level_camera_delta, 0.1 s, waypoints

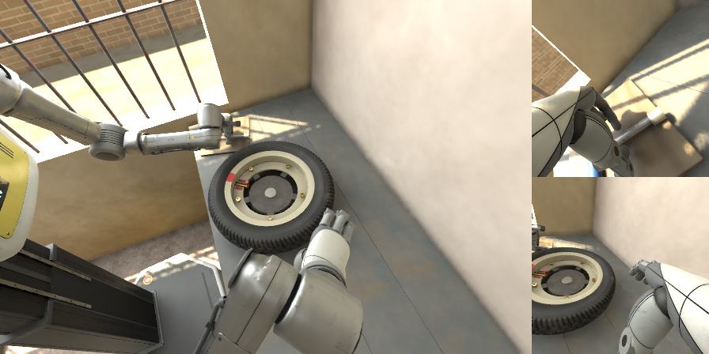R 15 512 182, -27 94 20, 59 0 80, 104, tips 6 -39 115, 25 143 112, 7 143 112, -11 144 108. L -236 746 766, -1 100 0, 0 0 -100, 14, tips 16 -29 122, 17 -73 124, 6 -47 80, -11 -43 72. Base. Camera 768, -10 80 59, 99 12 0

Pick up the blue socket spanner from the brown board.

R500500500t500500500i500500500m500500500r500500500 L500504500500500500501t500500500i500500500m500500500r500500500 B500500500
